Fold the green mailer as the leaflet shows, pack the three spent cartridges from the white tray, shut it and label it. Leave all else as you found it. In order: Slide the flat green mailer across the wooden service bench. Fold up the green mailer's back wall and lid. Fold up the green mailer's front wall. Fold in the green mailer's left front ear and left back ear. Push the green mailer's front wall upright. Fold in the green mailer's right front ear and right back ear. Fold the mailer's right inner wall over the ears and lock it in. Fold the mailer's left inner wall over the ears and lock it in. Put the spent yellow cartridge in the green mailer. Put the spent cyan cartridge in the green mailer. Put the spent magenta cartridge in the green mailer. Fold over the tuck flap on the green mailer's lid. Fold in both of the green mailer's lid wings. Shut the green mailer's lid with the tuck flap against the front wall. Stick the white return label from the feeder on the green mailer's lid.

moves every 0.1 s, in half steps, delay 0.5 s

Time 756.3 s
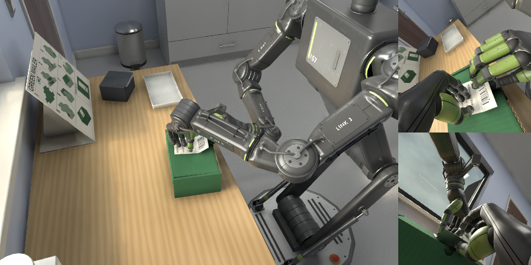C542 R500681450406533490468405496026t516526623i521567625m505566625r488566622l473568609e540674531 L485685445508600495531493405014t515468625i521439625m504439625r487438621l473436610e549641384

Rt497496501
hold
R504504502 Li500491502
R508504504
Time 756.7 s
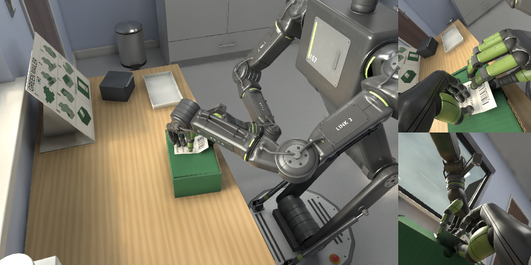C542 R500681450407534490466406495028t516524624i521567625m504567625r488568622l473570609e540674531 L485685445508600496531493405015t515468625i521437625m504439625r487438621l473436610e549641384

R514504505t498497501
R498500501500500500500 L500498500500500500500
R496500501t497498500 Li500492502
Li500498500
Rt499498500 L504502502i500507498m500499500
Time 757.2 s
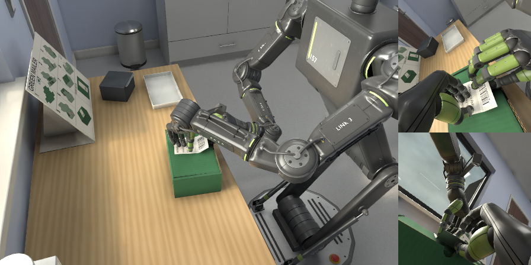C542 R500681450407534490466406495028t515524624i521567625m504567625r488568622l473570609e540674531 L485685445508600496531494405015t515468625i521437626m504439625r487438621l473436610e549641384

Li500508498m500499500
Rt499498500 Li500507498
Rt499499500
R504498502501500502500 L503504500m501500500
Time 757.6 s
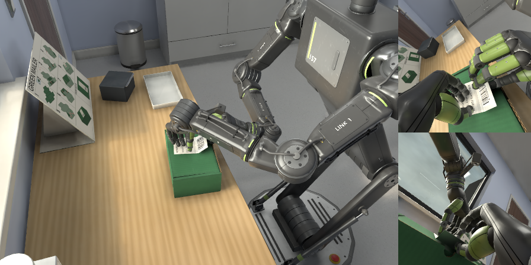C542 R500681450407534490466406495028t514524625i521567625m504567625r488568622l473570609e541674531 L485684445508600496531494405019t515468625i521429628m504437627r487438621l473436610e549641384

R504496502 L503510500
hold
Rt499500499
R503496500
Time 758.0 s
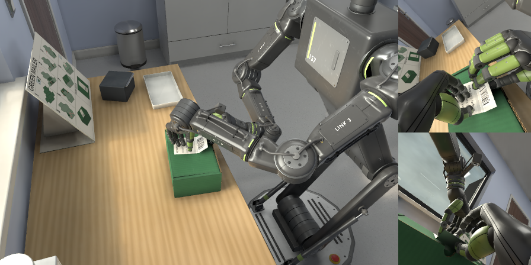C542 R500681450407534490466406495027t514524625i521567625m504567625r488568622l473570609e541674531 L485685445508600496531494405015t515468625i521438625m504438626r487438621l473436610e549641384

Rt500501500 Lm499498502
Rt501502500
R504498499 Lm499497502
R508498501t501502500
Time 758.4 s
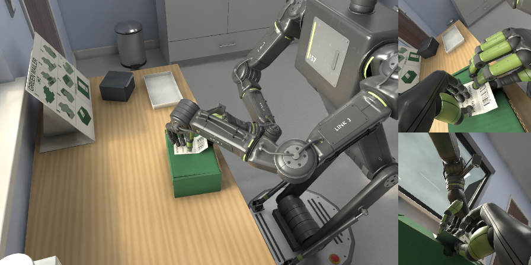C542 R500681450406534490466406495028t515523625i521567625m504567625r488568622l473570609e541674531 L485685445507600496531494405014t515468625i521439625m505439624r487438621l473436610e549641384

R513496501 Lm500497503
R513496501
R513496501 Lm500496503
R511496502499498498500e512506503
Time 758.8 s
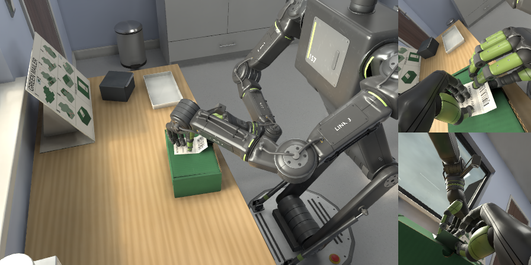C542 R500681450406534490467406495027t514525624i521567625m504567625r488568622l473570609e541674531 L485685445507600496531494405014t515468625i521439625m504440624r487438621l473436610e549641384

R510496500e517510507
R511498502500500500500e518510504
R513498501e513506501 Lm500495502
R512496499
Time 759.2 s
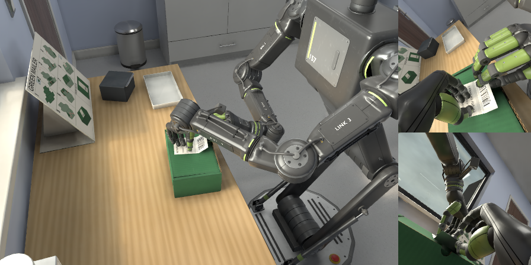C542 R502680451406534490466406495025t515527624i521567625m504567625r488568622l473570609e541675531 L485685445507600496531494405013t515468625i521439625m504440625r487438621l473436610e549641384

R507496500
hold
Lm500495503
hold
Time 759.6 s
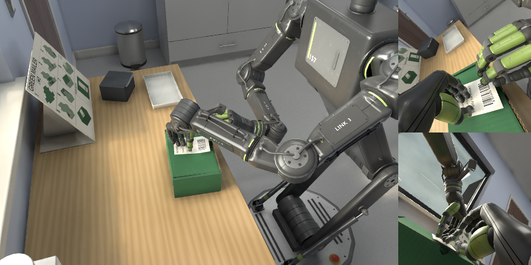C542 R505680451407535490466406495025t515527624i521567625m504567625r488568622l473570609e544677533 L485685445507600496531494405014t515468625i521439625m504440625r487438621l473436610e549641384

R504498502t500495500i500505500m500505500r500505500l500505500
R523494508t500484500i500516500m500516500r500513500l500516500 L504496499498498497500
R544490517r500513500e526510516 L508482501495496496500
R537484528500498497500t500489500i500510500r500511500l500510500e533510533 L522482506
R517478537500498497500 L537486508m500501499
R500474554500496497500 L557494508499500498500m500503498
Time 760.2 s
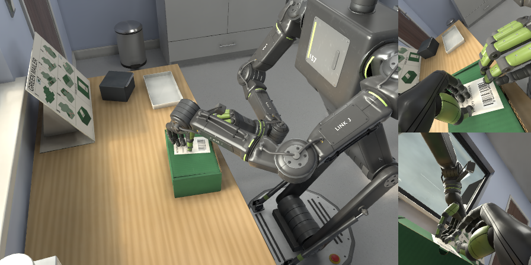C542 R506680451407534490466406495025t515527624i521567625m504567625r488568622l473570609e545677532 L485685445507600496531494405014t515468625i521439625m504439625r487438621l473436610e549641384

R490472569501494494500 L566498506m500504498
R484472573501494492500 L548504505
R479472570502492489500 L522508504
R465474565503490488500e475438582 L507516503
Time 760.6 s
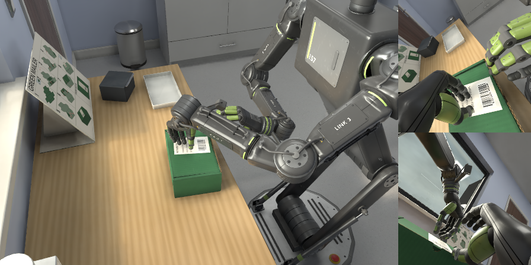C542 R512678454407536489465407495055t515512624i521582626m504582626r488581622l473585609e550678536 L487683446509599494532492406016t515468625i521439625m504435628r487438621l473436610e550640383

R453474561503490488500e471426580 L503522500
R450474558502490486500e479420577
R452474557502490486500 L502500496
R454476553502490486500 L502488496m500498501
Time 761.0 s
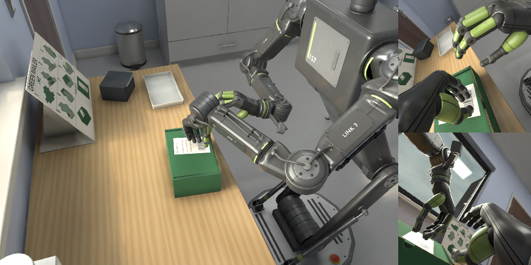C542 R510672468409540486461408492058t515510624i521583626m504583625r487584622l473586609e549673552 L498683447509599494533491406014t515468625i521439625m504438626r487438621l473436610e555643377

R455478547502490486500 L496478495m500498501
R460482541503492488500 L466480495
R465486537503492490500 L435490492
R472490530501494492500 L428496493
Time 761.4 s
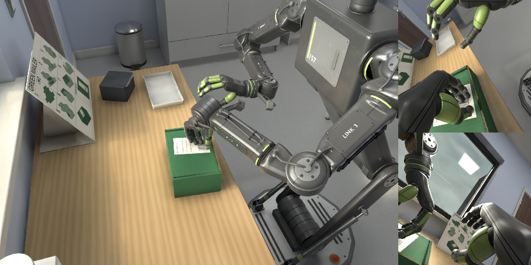C542 R501668482416550480452413487058t515510624i521583626m504583625r487584622l473586609e544657571 L499685448509599494532491406013t515468625i521439625m504440624r487438621l473436610e555645378

R480492524500494493500 L441498493
R491492514501496494500 L466502495
R496494508 L492508496
R498494501502498499500 L503518498
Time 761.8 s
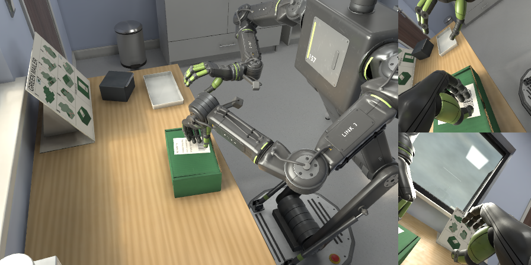C542 R490664493424560475444420480058t515510624i521583626m504583625r488584622l473586609e545635586 L494683447509599494532491406014t515468625i521439625m504438625r487438621l473436610e551642381

R500496500 L503522498
L503518498
hold
Li500498501
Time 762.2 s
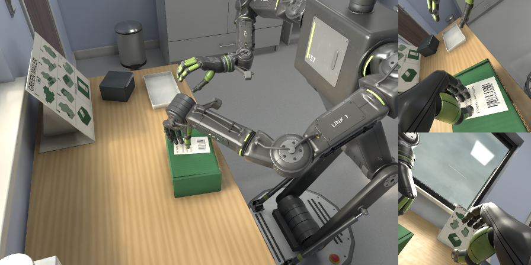C542 R486663498428564473440423478058t515510624i521583626m504583625r488584622l473586609e546629589 L483683446510599494532491406014t515468625i521439625m504438625r487438621l473436610e547640387

Lm500496503
Lr501499501
Li500497502m499495504
hold
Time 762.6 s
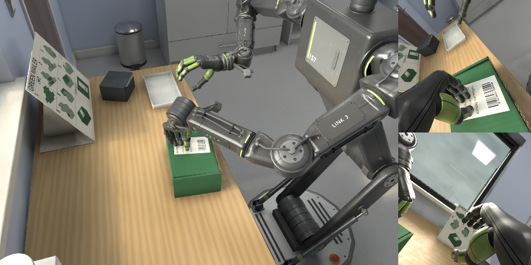C542 R486663498428564472440423477058t515510624i521583626m504583625r488584622l473586609e547628590 L483685446508599494532492406012t515468625i521440625m504441624r487439621l473436610e548641387

R500498497 Li500496502m499494504r500499500
Li500495501m499493503
hold
Lm500492503
Li500495501
L504508495t500510500i500484501m500482503r500491500l500491500
L503494498t500522500i500474500m500469502r500483500l500481500
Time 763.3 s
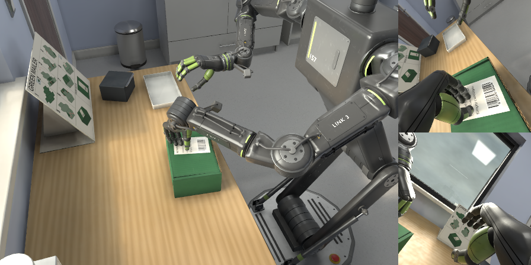C542 R485663498428564472440423477058t515510624i521583626m504583625r488584622l473586609e547628589 L483685446508600495532492406012t515468625i521441626m504441624r488438622l473436610e548641387

L503476500500498500500i500469498m500467501
L504458499501498502500i500482498m500471499r500487500l501490499e498482487
L509442479502496503500i500498500m500495499l500494499e505476466
L517430441506492505500i500506501m500508500
L525434411510486507500i500507501m500512500
L529448400513480511500
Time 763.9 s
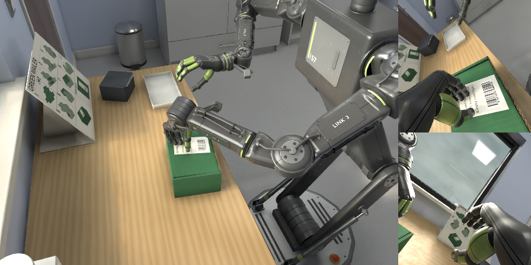C542 R485663498429564472440423477058t515510624i521583626m504583625r488584622l473586609e547628589 L483684446509599494533491406046t515482625i521421626m504421626r488426622l472422610e548640387

L531466399514476512500m500503500
L530474397517474513500
L531478396518472514500
L537484397519468516500e606506431
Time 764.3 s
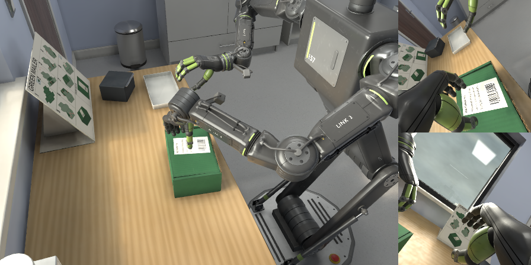C542 R485663498429564472440423477058t515510624i521583626m504583625r488584622l473586609e547628590 L484673441506600497536495407064t515490625i521413625m504409625r488417622l472414609e550636379

L541488399520466518500
L542490401521464519500
L536494420517470517500
L519498462509486509500
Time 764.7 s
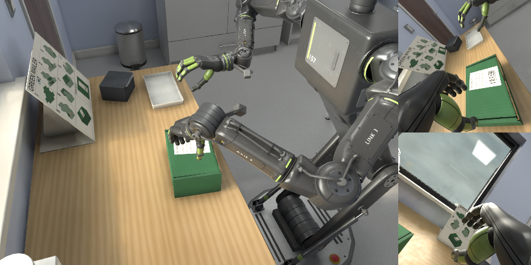C542 R485663498429564472440423477058t515510624i521583626m504583625r488584622l473586609e547628590 L489665419496600508551508415059t515490625i521417625m504416625r488416622l472414609e566638361

L504498492
hold
hold
hold
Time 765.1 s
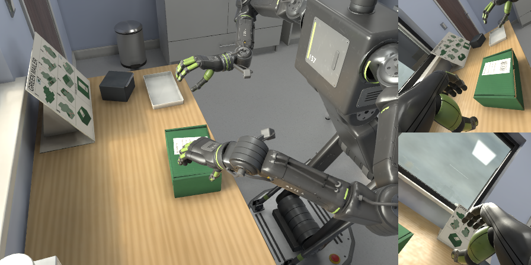C542 R485663498429564472440423477058t515510624i521583626m504583625r488584622l473586609e547628590 L497661397479596520569529433058t515490625i521417625m504416625r488416622l472414609e591639347

hold
hold
hold
hold
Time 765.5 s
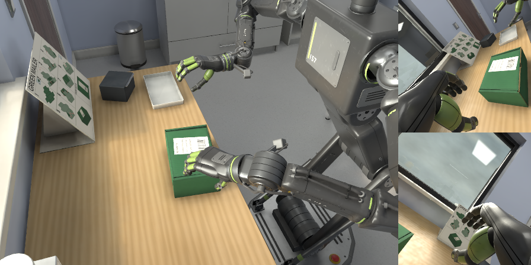C542 R485663498429564472440423477058t515510624i521583626m504583625r488584622l473586609e547628590 L499661392474594522571534439058t515490625i521417625m504416625r488416622l472414609e598639345

hold
hold
hold
hold
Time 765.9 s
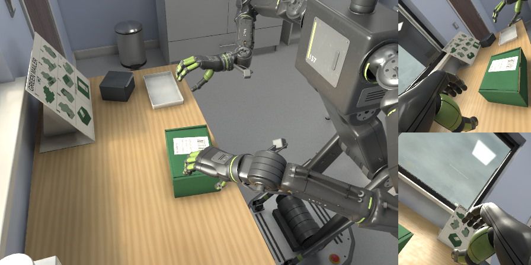C542 R485663498428564472440423477058t515510624i521583626m504583625r488584622l473586609e547628590 L499661392474594522571534439058t515490625i521417625m504416625r488416622l472414609e598639345

hold
hold
hold
hold
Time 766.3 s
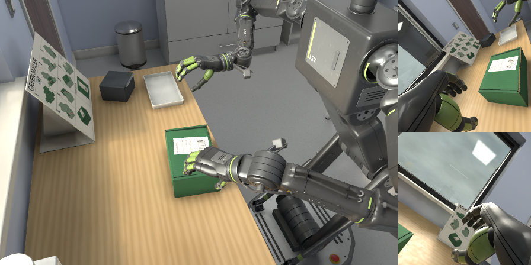C542 R485663498429564472440423477058t515510624i521583626m504583625r488584622l473586609e547628590 L499661392475594522571534439058t515490625i521417625m504416625r488416622l472414609e598639345

hold
hold
hold
hold
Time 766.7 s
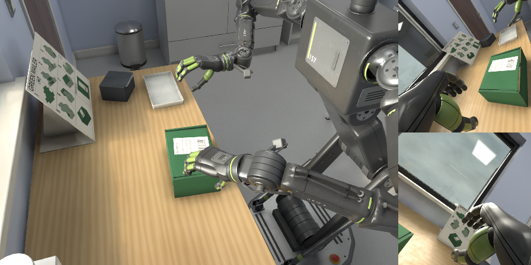C542 R485663498429564472440423477058t515510624i521583626m504583625r488584622l473586609e547628590 L499661392474594522571534439058t515490625i521417625m504416625r488416622l472414609e598639345

done
